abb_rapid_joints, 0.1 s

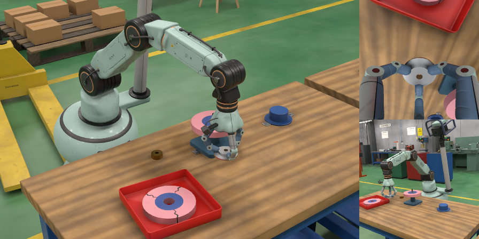R joints -8 32 59 -2 77 -152, 590 84 943, 0 0 -100, -94 34 0, 38, tips 0 -26 132, 24 14 132, -23 13 132. Torso joints 144. Base. Camera 1614 -777 1786, -72 49 -48, 57 82 -2
MoveAbsJ [-8.5,32.5,58.9,-1.9,77.1,-151.7], vmax, fine, tool0;
g_MoveTo 37.7;
Set_thumb [0.0,-26.3,132.4];
Set_index [23.7,13.6,131.7];
Set_middle [-23.4,13.4,131.7];
Set_torso [144.1];
Set_base [0.0,0.0,0.0];

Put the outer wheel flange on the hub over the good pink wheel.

MoveAbsJ [-9.8,28.3,59.0,-2.2,81.2,-154.5], vmax, fine, tool0;
g_MoveTo 23.3;
Set_thumb [0.0,-14.7,125.9];
Set_index [8.0,4.5,121.7];
Set_middle [-7.6,4.4,122.0];
Set_base [-0.1,0.1,0.0];
